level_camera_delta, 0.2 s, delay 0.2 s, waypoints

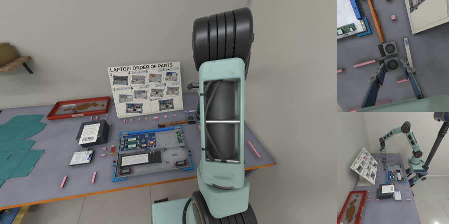R 190 520 546, 0 100 1, -15 -1 99, 48. Base. Camera 1384, 0 69 72, 100 0 0

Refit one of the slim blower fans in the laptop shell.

R443494450500500500489 B500500500
